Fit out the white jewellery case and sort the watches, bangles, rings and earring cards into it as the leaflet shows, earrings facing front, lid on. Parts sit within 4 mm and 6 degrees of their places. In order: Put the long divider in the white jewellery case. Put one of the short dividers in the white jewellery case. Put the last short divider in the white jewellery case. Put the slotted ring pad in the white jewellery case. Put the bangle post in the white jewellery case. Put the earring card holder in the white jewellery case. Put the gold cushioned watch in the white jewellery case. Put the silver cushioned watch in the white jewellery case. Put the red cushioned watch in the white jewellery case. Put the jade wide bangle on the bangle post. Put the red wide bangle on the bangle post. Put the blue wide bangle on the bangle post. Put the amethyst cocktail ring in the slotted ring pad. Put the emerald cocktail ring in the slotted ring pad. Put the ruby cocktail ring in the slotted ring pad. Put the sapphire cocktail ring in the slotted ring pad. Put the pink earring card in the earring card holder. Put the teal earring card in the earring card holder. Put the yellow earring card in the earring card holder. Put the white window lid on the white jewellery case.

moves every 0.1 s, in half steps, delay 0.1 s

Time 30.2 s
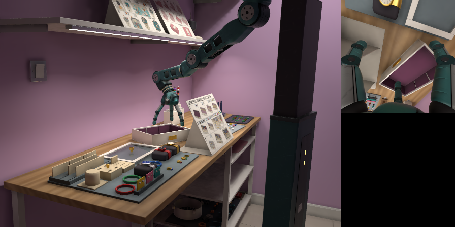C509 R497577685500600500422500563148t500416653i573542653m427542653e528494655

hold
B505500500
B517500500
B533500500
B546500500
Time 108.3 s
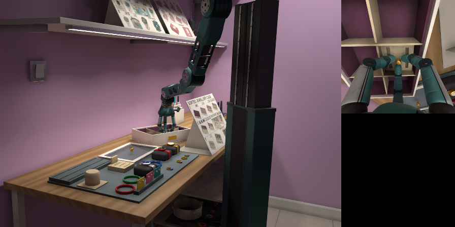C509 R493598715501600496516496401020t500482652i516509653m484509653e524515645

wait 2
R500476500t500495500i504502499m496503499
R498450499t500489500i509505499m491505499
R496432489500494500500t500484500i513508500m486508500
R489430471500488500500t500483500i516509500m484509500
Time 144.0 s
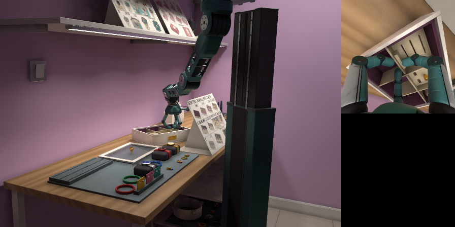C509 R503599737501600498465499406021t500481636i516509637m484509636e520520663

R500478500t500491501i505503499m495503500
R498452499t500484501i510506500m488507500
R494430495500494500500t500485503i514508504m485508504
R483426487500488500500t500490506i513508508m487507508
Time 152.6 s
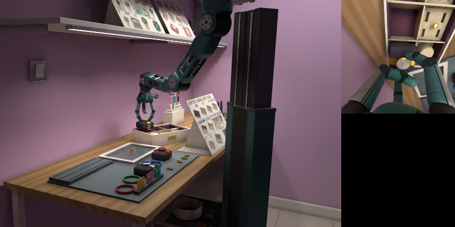C509 R461580721500600500523500403040t500530607i524514654m476514654e507522653

hold
hold
hold
R498502499500500497500
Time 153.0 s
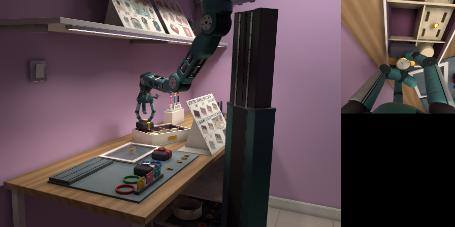C509 R461580721500600500523500403040t500530607i524514654m476514654e508522652

R498508499
R498516499
R500524497
R501528498
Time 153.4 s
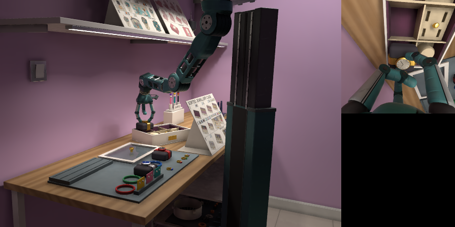C509 R461583721501600500523500403040t500530607i524514654m476514654e507522653

R501528498
R500526500
R500528500
R500528500
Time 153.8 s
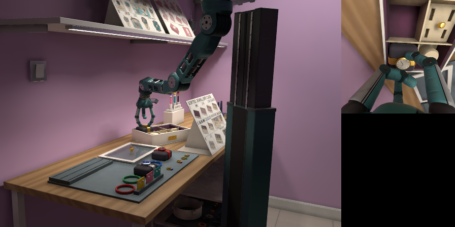C509 R461589720501600500523500403040t500530607i524514654m476514654e506521653

R500528500
R500526500
R500524500
R500514500
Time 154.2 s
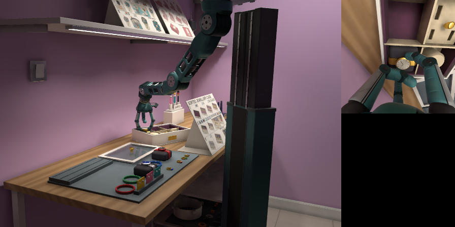C509 R461594720501600500523500403040t500529607i524514654m476514654e506520654

hold
hold
Ri508505500m492505500
Ri513507500m487507500
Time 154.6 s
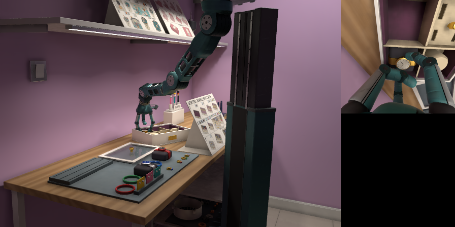C509 R461596720501600500523500403040t500530607i524514654m476514654e505520655

Ri512507499m488507499
R501500498i510506499m491505499
Ri500500499
Ri496498501m496503501
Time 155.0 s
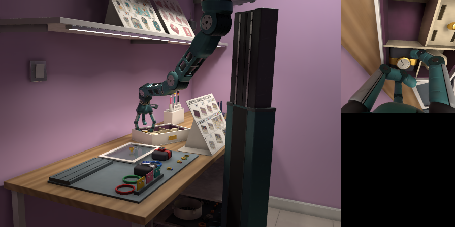C509 R461596721501600500523500403057t500530607i537521653m467519653e505520655

Ri494497501m498501503
Rm501500503
Rm503498503
Rm504498502
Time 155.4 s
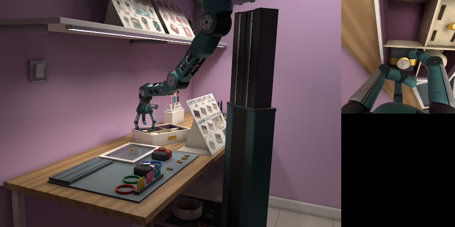C509 R461595720500600500523500403052t500530607i531518654m467519655e505520655

Rm504497500
R500502500m503498498
Rm498501497
Rm494503497
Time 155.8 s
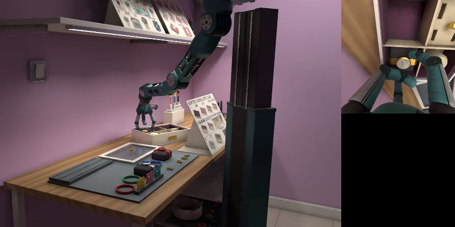C509 R461596720501600500523500403048t500530607i531518654m472516655e505520655

R500494500m495503497
R500474500m493504498
R500454497m497502500
R501438483500498500500i500500499m500500501
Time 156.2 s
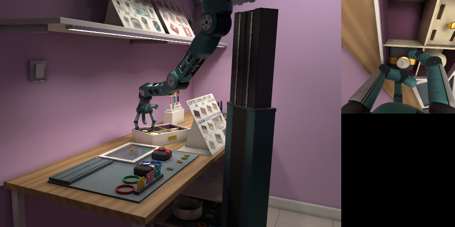C509 R461593720501600500523500403053t500530607i531518654m467519652e506521653

R502438461498496499500i501500499m502499501
R506458429498494499500
R506482404500494500500i501501499
R508496388500492500500
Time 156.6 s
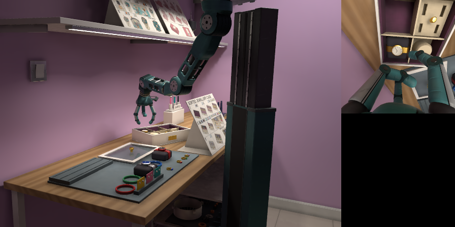C509 R462582710501600500526500403052t500530607i531518653m468519653e512530642

R508500385498492499500
R509502383498490499500
R508502385498490499500
R508502385498490499500
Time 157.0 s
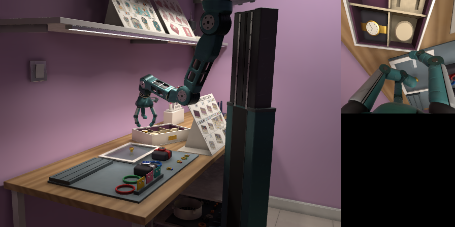C509 R463582686500600501532500405052t500529607i532518653m468519653e520537627

R508502385498490499500
R508502385498490499500
R508500385498490499500
R508500385497490500500
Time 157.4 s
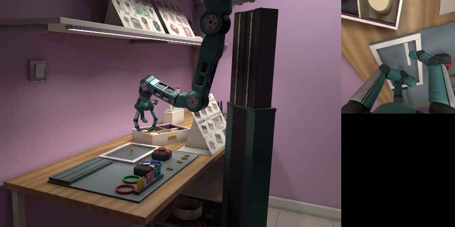C509 R465582662501600501538500408053t500530607i532518653m468519653e530541616

R508502385497490500500
R507502386498490499500
R507502386498490499500
R507502386497490500500
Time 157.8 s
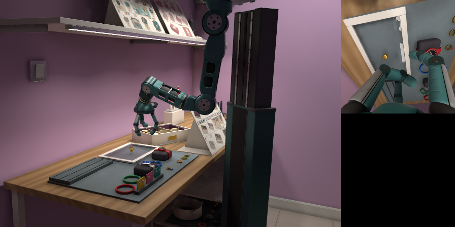C509 R466582638501600501545500411053t500530607i532518653m468519653e537542611

R508502385497488500500
R506500384498490499500
R506500384498490499500
R506500384497490500500
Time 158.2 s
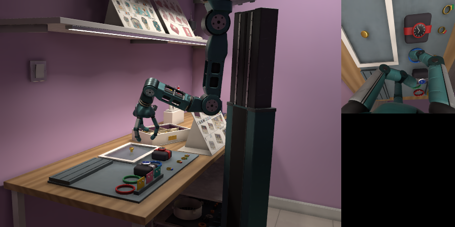C509 R468582617501600501551500414053t500530607i532518653m468519653e539542610

R508502385497490500500
R507502386498492499500
R505502388498492499500
R505512405498494499500
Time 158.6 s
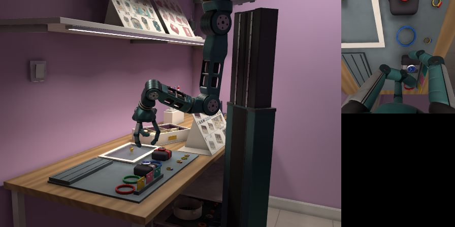C509 R470582590500600501557501418053t500530607i532518653m468519653e534541606

R502524428498496499500
R500538460498496499500
R501544483
R501530496
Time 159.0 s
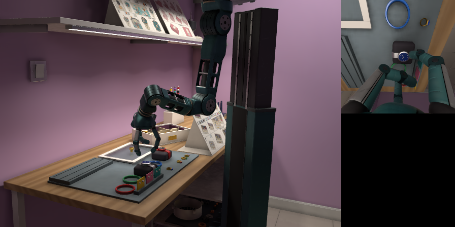C509 R470586578501600501560500420053t500530607i532518653m468519653e532541603

R500510500
hold
R500500500
hold
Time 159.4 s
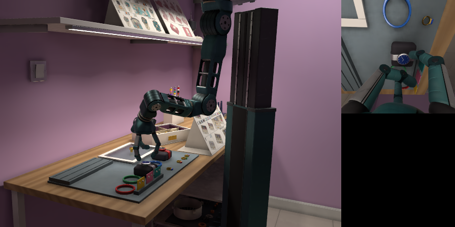C509 R470590577501600500560500420053t500530607i532518653m468519653e532541603

hold
hold
R501512498499500502500
R504526498499498502500
R504530498
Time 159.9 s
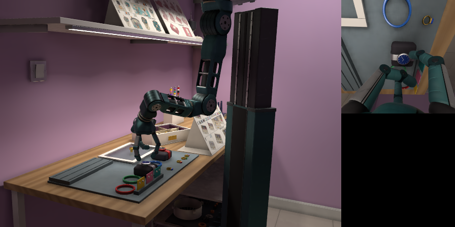C509 R470592577500600500560500420053t500530607i532518653m468519653e533541604

R500524500
R500514500
hold
hold
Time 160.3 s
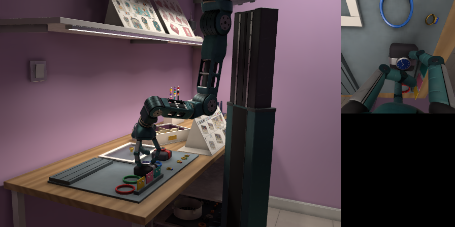C509 R471596577500600500561500421053t500530607i532518653m468519653e533541604

hold
Ri488493500m512493500
hold
Ri490494500
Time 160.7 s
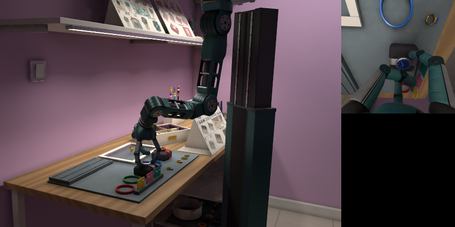C509 R471596577500600500561500421045t500530607i527516653m473516653e533541604

Ri492496499m507496499
Ri488493497m511494497
Ri485491495m515491495
Ri481489492m518489493
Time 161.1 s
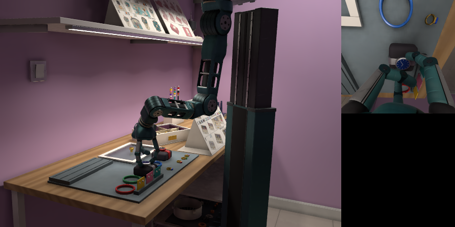C509 R471596577500600500561500421041t500530607i524514654m475514654e533541604

Ri481489491m519489491
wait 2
R499482502
R499460502
R499436504500502500500
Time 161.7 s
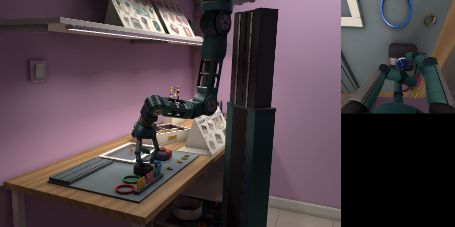C509 R471592577500600500561500421040t500530607i524514654m476514654e533541604

R501422511500504500500
R502416534500506500500
R502422560500506500500
R504446586500506500500
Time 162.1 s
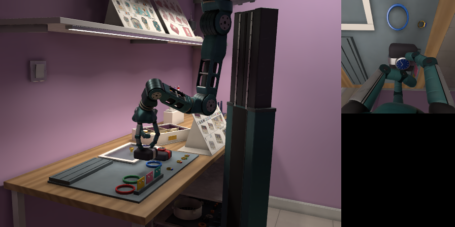C509 R471576584499600499558500418040t500530607i524514654m476514654e533541604

R505472602500506500500
R504488609503508500500
R505496612503508500500
R505500612502508501500
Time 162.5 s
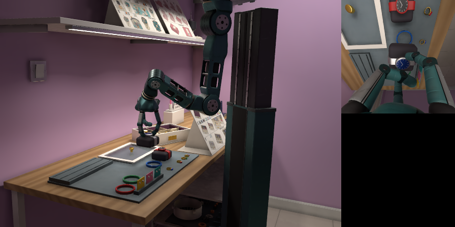C509 R472572606500600499554500416040t500529607i524514654m476514654e539542610

R505502612502508501500
R505502612502508501500
R503500614500510500500
R503500614502510501500
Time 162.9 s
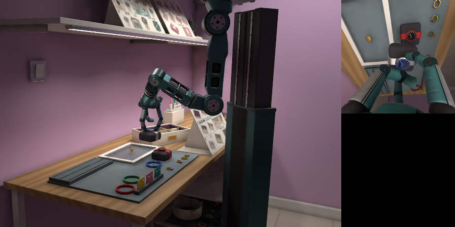C509 R473572627499600499549499413040t500530607i524514654m476514654e542542611

R502500612503508500500
R502502612503508500500
R502500612502510501500
R503500614502510501500
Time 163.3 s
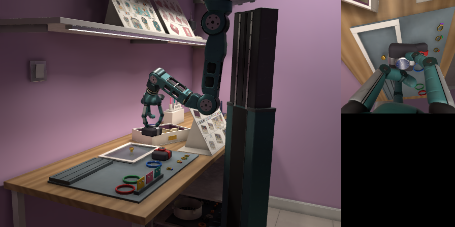C509 R474572653500600499542499409040t500529607i524514654m476514654e537542613

R503500614503508500500
R503500614503508500500
R503500614502510501500
R502500612500510500500
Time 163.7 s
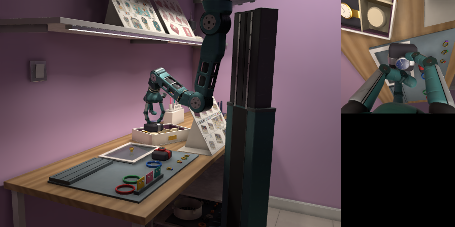C509 R475572677500600499536499407040t500530607i524514654m476514654e529540622

R502498612500508500500
R503498614502508501500
R505500612503508500500
R505500612503508500500
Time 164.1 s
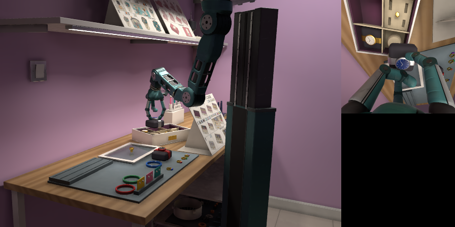C509 R476572701500600499531499405040t500530607i524514654m476514654e521535636

R503498611502508501500
R502498612502508501500
R502500610502506501500
R501508594502504501500
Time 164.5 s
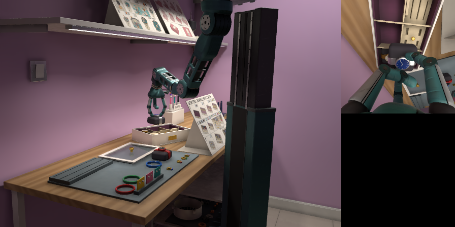C509 R478573724500600499525499403040t500530607i524514654m476514654e516526652

R502520572502504501500
R501534541
R498540516502502501500
R496528502
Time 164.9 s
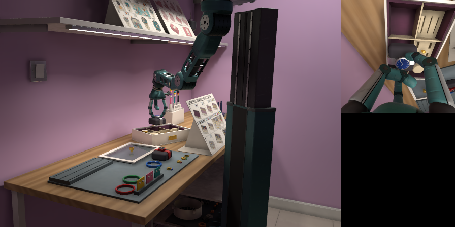C509 R478579735499600499523499403040t500530607i524514654m476514654e515520660

hold
hold
hold
hold
